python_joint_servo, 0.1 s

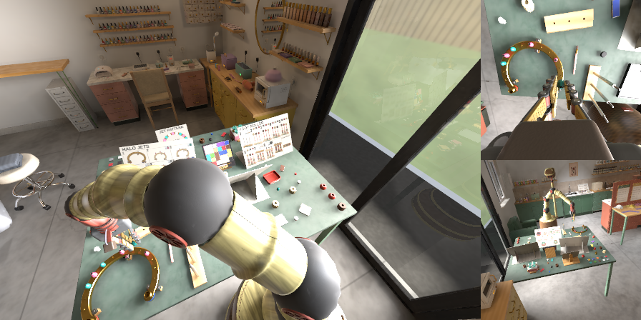R joints -47 13 27 86 0 54 40, 432 433 261, 0 -1 -100, 12 -99 1, 15. Torso joints 277. Base. Camera 49 165 950, 64 -29 -71, -41 -91 1
arm.servo_j([-0.823, 0.224, 0.476, 1.499, -0.008, 0.941, 0.705])
arm.gripper.move(0.015)
torso.move(0.277)
base.move(0.000, 0.000, 0.000)

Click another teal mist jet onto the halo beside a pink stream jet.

arm.servo_j([-0.830, 0.271, 0.525, 1.507, -0.001, 0.830, 0.697])
arm.gripper.move(0.000)
